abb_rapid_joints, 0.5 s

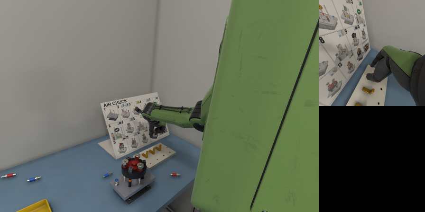R joints 12 42 58 -69 102, 418 -637 107, 19 -10 -98, -30 -95 4, 14, tips 15 27 124, 15 67 125, 6 44 74, -10 40 66. Torso joints 919. Base. Camera 123 188 601, 30 -89 -35, -93 -35 9
MoveAbsJ [12.5,41.8,57.5,-68.9,102.5], vmax, fine, tool0;
g_MoveTo 13.7;
Set_thumb [15.1,26.5,124.1];
Set_index [14.8,66.8,125.2];
Set_middle [6.3,43.7,74.4];
Set_ring [-10.0,40.3,66.1];
Set_torso [919.4];
Set_base [0.0,0.0,0.0];

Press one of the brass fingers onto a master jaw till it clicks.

MoveAbsJ [15.7,38.0,56.5,-81.6,99.0], vmax, fine, tool0;
g_MoveTo 13.6;
Set_thumb [15.2,26.6,124.1];
Set_index [14.7,67.1,124.7];
Set_ring [-10.0,40.3,65.9];
